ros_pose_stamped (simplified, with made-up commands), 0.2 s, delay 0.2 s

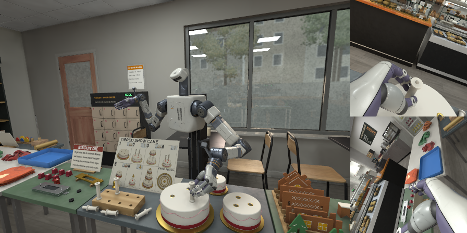R 348 -467 463, 81 58 -12, 53 -80 -28, 96, tips 15 -12 123, 21 106 124, 4 106 125, -13 107 122, -28 104 102. L 524 510 142, 67 -42 -61, -53 -85 0, 16, tips 14 -29 124, 24 -59 126, 6 -60 126, -10 -43 56, -22 -42 51. Base. Camera 1054 999 588, -66 -73 -16, -74 68 -4
right_pose: {position: {x: 0.3479, y: -0.4675, z: 0.4626}, orientation: {x: -0.737, y: -0.124, z: -0.598, w: 0.290}}
right_gripper: {position: 0.0960}
right_thumb: {thumb_x: 0.0149, thumb_y: -0.0120, thumb_z: 0.1231}
right_index: {index_x: 0.0211, index_y: 0.1056, index_z: 0.1242}
right_middle: {middle_x: 0.0039, middle_y: 0.1063, middle_z: 0.1253}
right_ring: {ring_x: -0.0125, ring_y: 0.1067, ring_z: 0.1216}
right_little: {little_x: -0.0281, little_y: 0.1044, little_z: 0.1022}
left_pose: {position: {x: 0.5241, y: 0.5100, z: 0.1416}, orientation: {x: 0.863, y: -0.245, z: 0.424, w: 0.122}}
left_gripper: {position: 0.0157}
left_thumb: {thumb_x: 0.0145, thumb_y: -0.0290, thumb_z: 0.1242}
left_index: {index_x: 0.0237, index_y: -0.0591, index_z: 0.1256}
left_middle: {middle_x: 0.0063, middle_y: -0.0603, middle_z: 0.1257}
left_ring: {ring_x: -0.0101, ring_y: -0.0432, ring_z: 0.0558}
left_little: {little_x: -0.0218, little_y: -0.0417, little_z: 0.0513}
base: {forward: 0.0000, left: 0.0000, turn_left: 0.000}

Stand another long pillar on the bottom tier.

right_pose: {position: {x: 0.3479, y: -0.4676, z: 0.4624}, orientation: {x: -0.737, y: -0.123, z: -0.598, w: 0.290}}
left_pose: {position: {x: 0.5241, y: 0.5099, z: 0.1418}, orientation: {x: 0.863, y: -0.245, z: 0.424, w: 0.122}}
left_gripper: {position: 0.0295}
left_thumb: {thumb_x: 0.0154, thumb_y: -0.0246, thumb_z: 0.1242}
left_index: {index_x: 0.0237, index_y: -0.0696, index_z: 0.1257}
left_middle: {middle_x: 0.0063, middle_y: -0.0689, middle_z: 0.1257}
left_ring: {ring_x: -0.0100, ring_y: -0.0412, ring_z: 0.0609}
left_little: {little_x: -0.0219, little_y: -0.0411, little_z: 0.0549}
